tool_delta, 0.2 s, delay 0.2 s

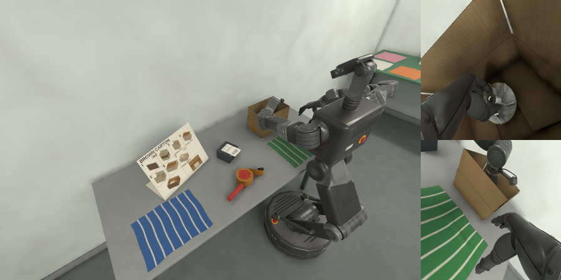R 641 921 1210, 0 100 0, -77 0 64, 96, tips 15 -12 123, 21 106 124, 5 107 125, -12 107 122, -28 105 102. L 370 1022 1322, 9 98 -17, 50 -19 -84, 11, tips 17 -29 124, 16 -64 126, 6 -45 63, -10 -43 56, -22 -42 51. Base. Camera 1876, -5 67 74, 100 8 0

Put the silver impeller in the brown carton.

R500500500500500500500t500500500i500500500m500500500r500500499l500500500 L500498511500500500489t501475491i504528489m500500501r500500500l500500500
